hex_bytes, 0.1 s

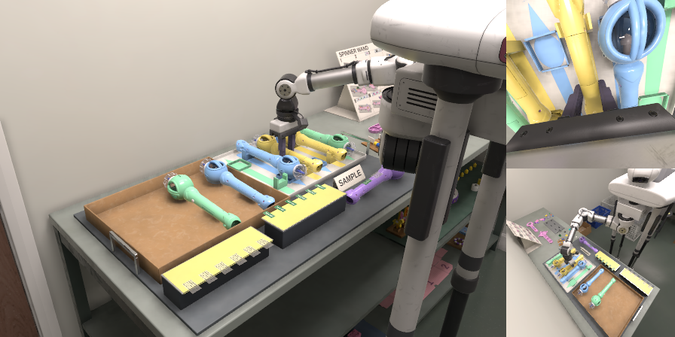R 106 609 1286, 2 100 2, -73 3 -68, 29. Base. Camera 663, 0 46 89, 100 0 0

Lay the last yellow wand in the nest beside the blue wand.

80080080080080080098C800800800
